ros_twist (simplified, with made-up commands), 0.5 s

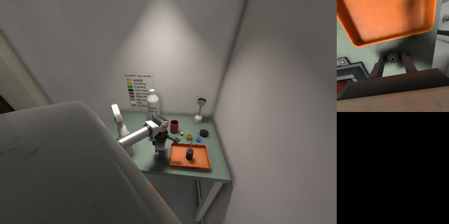R 483 383 905, -1 0 -100, -75 -66 0, 47. Base. Head 46 35. Camera 231 63 1480, 57 59 -57, 72 -69 0

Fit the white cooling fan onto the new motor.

twist: {linear: {x: 0.000, y: 0.000, z: 0.000}, angular: {x: 0.00, y: 0.00, z: 0.00}}
gripper: {position: 0.022}
cmd_vel: {linear: {x: 0.000, y: 0.000}, angular: {z: 0.000}}
head: {pan: 0.00, tilt: 0.00}
